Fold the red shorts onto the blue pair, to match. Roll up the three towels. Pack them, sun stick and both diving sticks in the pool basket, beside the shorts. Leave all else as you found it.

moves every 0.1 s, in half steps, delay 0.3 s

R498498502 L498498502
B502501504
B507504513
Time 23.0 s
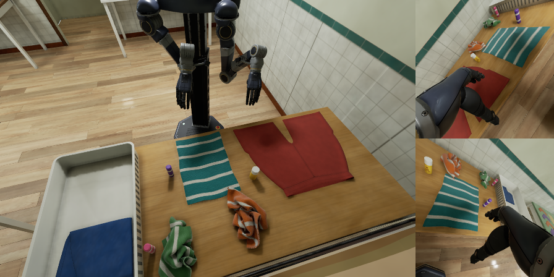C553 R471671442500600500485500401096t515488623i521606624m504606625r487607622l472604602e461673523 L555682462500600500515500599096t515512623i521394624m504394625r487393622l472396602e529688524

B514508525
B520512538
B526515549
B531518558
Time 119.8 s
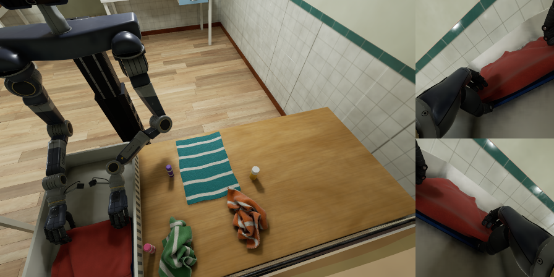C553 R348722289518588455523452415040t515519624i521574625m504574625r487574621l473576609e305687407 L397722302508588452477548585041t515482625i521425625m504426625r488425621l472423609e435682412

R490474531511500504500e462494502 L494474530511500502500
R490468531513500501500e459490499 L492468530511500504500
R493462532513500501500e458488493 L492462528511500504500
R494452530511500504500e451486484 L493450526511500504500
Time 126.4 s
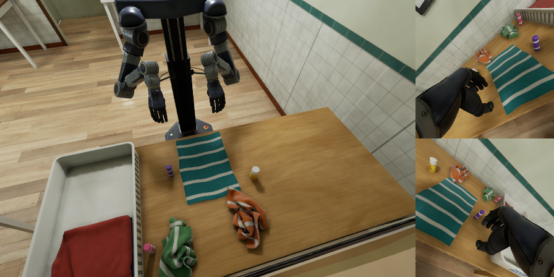C553 R441675415502600491526491404040t515519624i521574625m504574625r487574621l473576609e375674467 L503675432502600491475509596040t515481624i521426625m504426625r488425621l472423609e533679505

R553562499508498492500 L505562487503500512500
R551564497508498490500 L505564487501500512500
R544566495508500490500l500503500e515516523 L501566487501500512500l500498500
R536568494508500490500e511512522 L499566486503498512500
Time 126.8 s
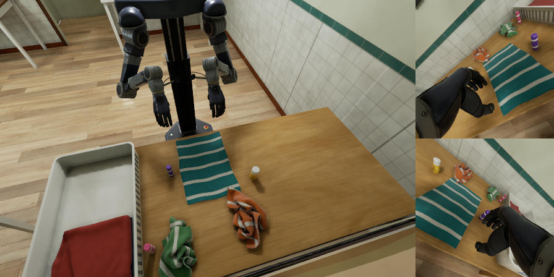C553 R449684414507600496526494404056t515512624i521583625m504583625r487583621l473584609e379677470 L503684429496600493474506597056t515489624i521417625m504417625r488417621l473416609e529682512

R529568494508498490500l500502500e509514525 L499568486503498514500l499498500
R527570492508498490500e511514524 L499570486501500512500
R523572493e511512524 L497572486499500506500
R519574494e511510522 L493574487
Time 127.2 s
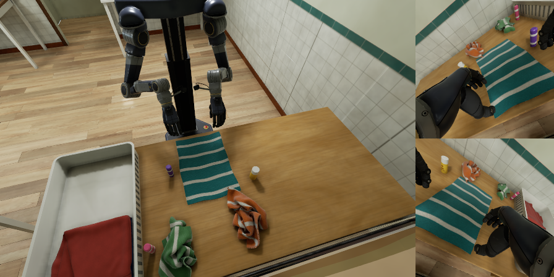C553 R457700413514599503527499404060t515509624i521584625m504584625r487585621l472587609e382680475 L503700425486599495474501596060t515491624i521416625m504416625r488415621l473414609e523686520

R515574493e510508518 L491576486
R510572492e509506514 L491570488
R505544495e506504509 L494544493
Re501502504
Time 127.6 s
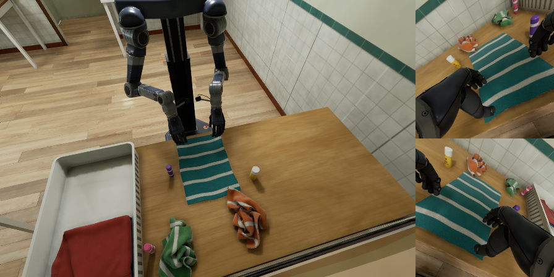C553 R462716411516599505527501404060t515509624i521584625m504584625r487585621l472587609e384683480 L502716422483599496474500596060t515491624i521416625m504416625r488415621l472413609e518687524

R498498502
hold
hold
hold
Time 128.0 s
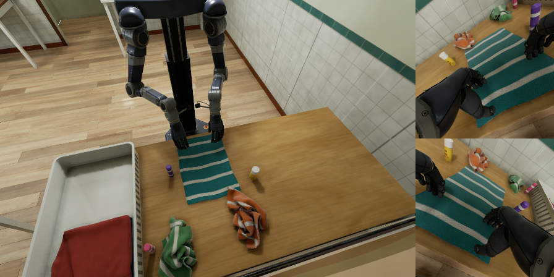C553 R463722410516599505527500404060t515509624i521584625m504584625r487585621l472587609e385683481 L501722421484599495474500596060t515491624i521416625m504416625r488415621l472413609e517687525

hold
R498498500
hold
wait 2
R502514502500500498500 L500514502
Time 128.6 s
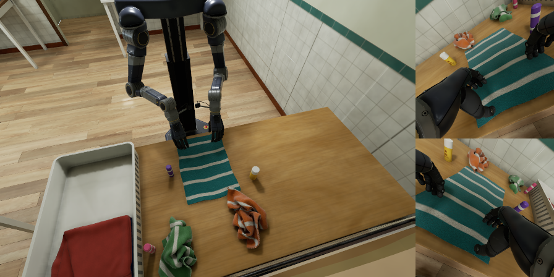C553 R463722410516599505527500404060t515509624i521584625m504584625r487585621l472587609e385683481 L501722421484599495473500596060t515491624i521416625m504416625r488415621l472413609e517687525

R504528501 L500530502
R503534503 L502534502500500502500
R503532503 L502530502
R502518502 L501518504
R500504502
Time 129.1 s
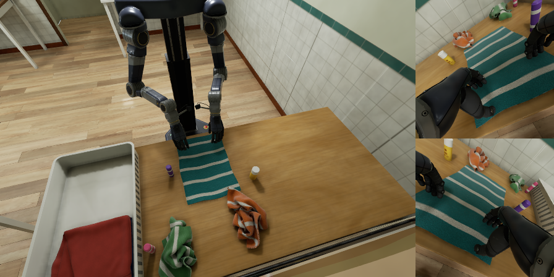C553 R463726410517598505527500404060t515509624i521584625m504584625r487585621l472587609e386684483 L501726421483599495474500596060t515491624i521416625m504416625r488415621l472413609e516687526

hold
hold
hold
hold
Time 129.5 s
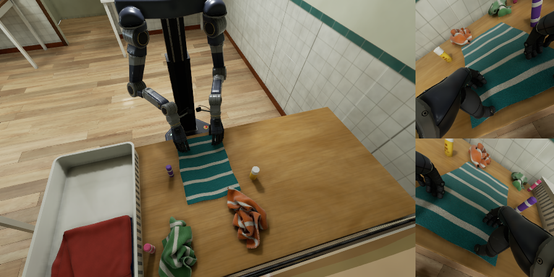C553 R464730410517598505527500404060t515509624i521584625m504584625r487585621l472587609e387684483 L502730421483598496474500596060t515491624i521416625m504416625r488415621l472413609e515687526

L500498500
hold
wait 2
R500500502 L498500502
R500502502 L498502502
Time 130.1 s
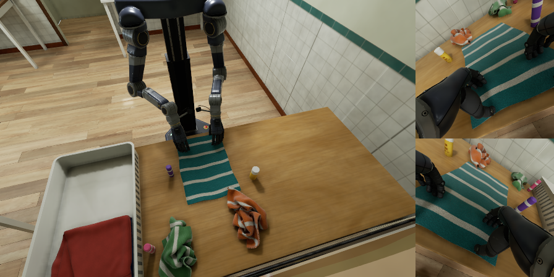C553 R464730410517598505527500404060t515509624i521584625m504584625r487585621l472587609e387684483 L502730421483598496474500596060t515491624i521416625m504416625r488415621l472413609e516687526

R500504502 L498502502
R501506504 L498502502
R501506504 L498504500
R500506502 L498504500
L500504502
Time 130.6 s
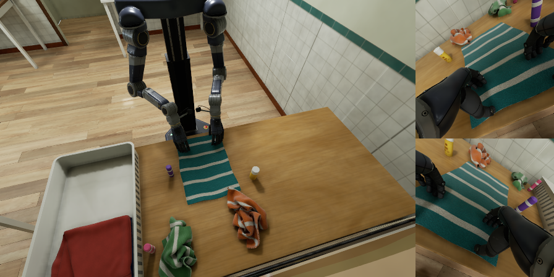C553 R464731410517598504527500404060t515509624i521584625m504584625r487585621l472587609e387684484 L501730421483598496474500596060t515491624i521416625m504416625r488415621l472413609e515687526

hold
Rm500501501 L498504502m500499500
R501506504r501500501 Lm499499500
hold
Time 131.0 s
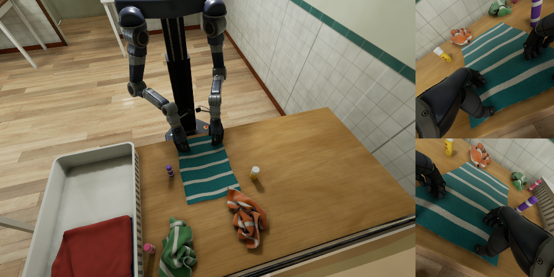C553 R464731410517598504527499404060t515509624i521584625m504584625r487585621l472587609e387684483 L501731421483598495473500596060t515491624i521416625m504416625r488415621l472413609e515687526

hold
Rt500505500i500495500m500495500r500495500l500495500 L500504502t500495500i500505500m500505501r500505500l500506500
hold
Rt500505500i500495500l500495500 Lt500495500i500505500r500505500l500505500
R499504504t500504500i500495500m500496500r500495500l500495500 Lt500496500i500505500m500505500r500505500l500506500
Rt500504500i500495500m500496501r500495500l500495500 Lt500496500i500505500m500505500r500505500l500506500
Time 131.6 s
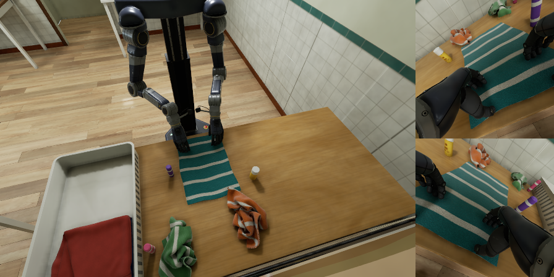C553 R464731410517598504527499404056t515511624i521582625m504583625r488583622l473584609e387684484 L501731420483598495474501596056t515489624i521418625m504417625r488417621l472417609e515687526

R499506504t500504500i500495500m500496501r500495500l500495500 Lt500496500i500505500m500505500r500505500l500506500
Rt500504500i500495500m500496500r499495500l500495500 Lt500496500i500505500m500505500r500505500l500506500
Rt500504500i500495500m500495500r499495500l500495500 Lt500496500i500505500m500505500r500505500l500506500
Rt500504500i500495500m500495500r500495500l500495500 L498506502t500496500i500505500m500505500r500505500l500505500
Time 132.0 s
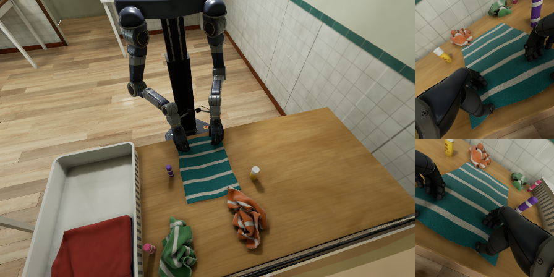C553 R464731410517598504527499404046t515516624i521575625m504579625r488579622l472577609e387684484 L501731420483598495474501596046t515484624i521425625m504422625r488423621l472424609e515687526

Rt500504500i500495500m500496500r500495500l500495500 Lt500496500i500505500m500504500r500505500l500505500
Rt500504500i500495500m500496500r500494500l500495500 L499504504t500495500i500505500m500504500r500505500l501505500
Rt500505500i500495500m500496500r500494500l500495500 Lt499495500i500505500m500504501r500505500l501505500
Rt500505500i500495500m500496501r500494500l500495500 Lt499495500i500505500m500504501r500505500l500505500
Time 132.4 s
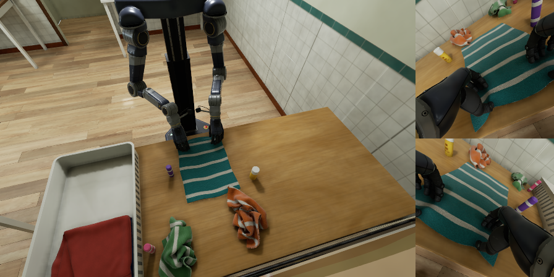C553 R464731410517598504527499404037t515520624i521569625m504574625r487574622l472571609e387684484 L501731420483598495474501596036t515480624i521431625m504427625r488428622l472431609e516687526

Rt499505500i500495500m500496501r500494500l500495500 Lt500495500i500505500m500504501r500505500l500505500
Rt499505500i500495500m500496501r500494500l500495500 L499506504t500495500i500505500m500505500r500505500l500505500
Rt499505500i500495500m500495500r500494500l500495500 Lt500494500i500505500m500505500r500505500l500505500
Rt500506500i500495500m500495500r500494500l500495500 Lt500494500i500506500m500505500r500505500l500505500
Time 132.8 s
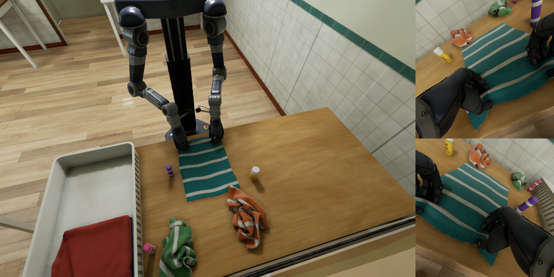C553 R464731410517598504527499404027t516524625i521563625m504569625r488568622l472565609e387684484 L501731420483598495474501596025t515475625i521437625m504432625r488434622l472438609e515687526

Rt500506500i500494500m500495500r500494500l500494500 Lt500494500i500506500m500504501r500505500l500505500
R498504502t500506500i500494500m499496501r500494500l500494500 L499504504t500493499i500508499m500504500r500505500l500505500
R498506502t500507499i500493499m499496500r500494500l501494500 Lt500497499i500509498m500504500r500505500l500505500
Rt500508499i500492499m500495500r500494499l501494500 Li500504498m500505500r500506500l500504500
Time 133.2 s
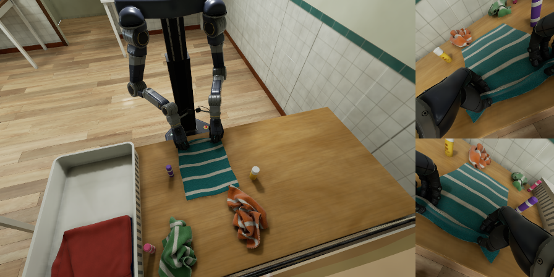C553 R464731410517598504527499404016t515530625i521558626m505563625r488561622l472558609e387684484 L501731420483598495474501596016t515470625i521441626m504438625r488439622l472444609e515687526

Rt500504499i500492498m500495500r500494499 Lr500506500
R497506505i499497499m500495500r500494500 Lm500505500r500506500
Rm500494500r500495500 Lm500505500r500506499
Rm500494500r500495500 Li499502499m500505500r500506499
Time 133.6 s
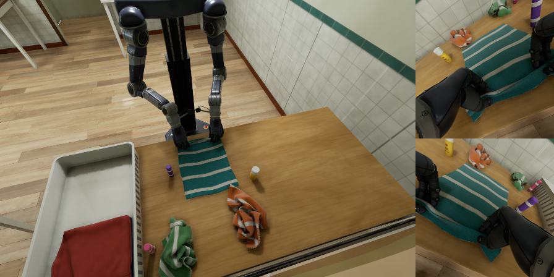C553 R464731410517598504527499404011t515531626i522554627m504559625r488554622l472551610e387684483 L501731420483598495474500596014t515472625i522443626m504443625r488445622l472450609e515687526

Rt500507499i500496499m500499500 Lm500505500
R499506504t501519495i499490497m500497498 Lm500505500
Rt503531489i499484494m501494497 Lt500488497i500505498m500501499r500499500l501499500
Rt504538484i498479491m501491496 Lt501476493i500511496m500504497r500499500
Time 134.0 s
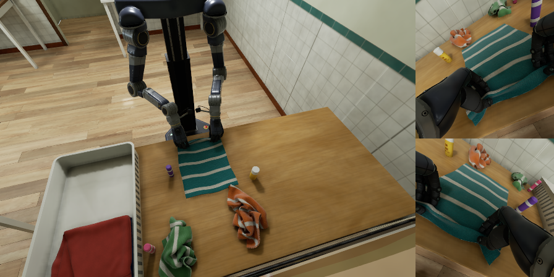C553 R464730410517598504527499404010t515529626i521554626m504554626r487549622l473549609e387684484 L501731420483598495474500596012t515472625i521442626m504447625r487451622l472451609e515687526

Lt503467487i499516494m500506496l500499500
R496506501t505535484m500490495 Lt503468486i499515494m500508496
hold
Lr500501500l500501500
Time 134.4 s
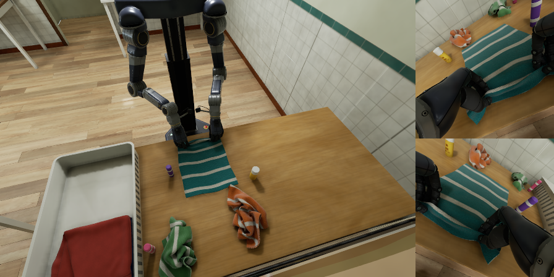C553 R464730410518598504527499404003t514535625i522550626m504555625r487548622l473549609e387684484 L501731420483598495474500596004t516466624i521446624m504448625r488452622l473450609e515687526

Ri498481491 Lt502470486i497515493m502509496
Lt502469486
Lr500501500l500501500
Li498516493
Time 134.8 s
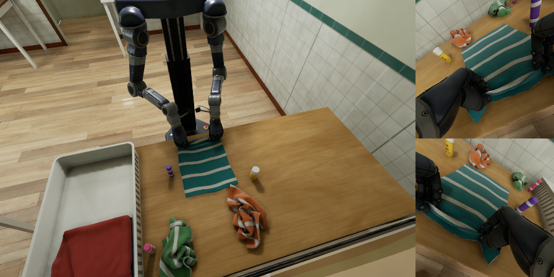C553 R464730410518598504527499404002t513535625i521550625m503555625r487548622l473549609e387684484 L501731421483598495474500596002t517464624i523447625m503448625r487452622l472450609e515687526

hold
L502506502
hold
hold
